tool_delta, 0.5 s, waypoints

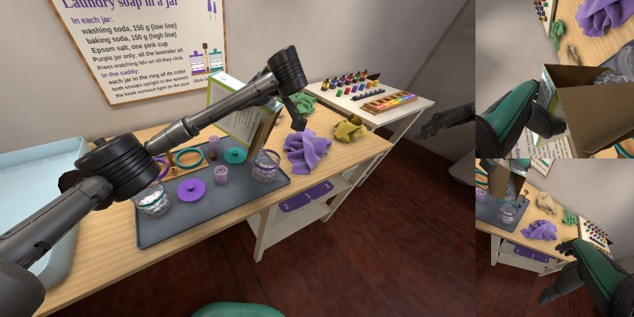R 408 214 234, -1 100 0, -21 0 98, 96, tips 15 -12 123, 21 106 124, 4 106 125, -13 107 122, -28 104 102. L 24 233 475, -66 61 43, -58 -5 -81, 49, tips 16 -13 125, 21 -77 125, 5 -77 125, -12 -76 122, -27 -75 109. Base. Head 3 37. Camera 496, 0 70 72, 100 1 0

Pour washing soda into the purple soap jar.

R500499500t500500500 L507500487500499500485t497469493i499517496m500508498r500503500l500501500 B500500500
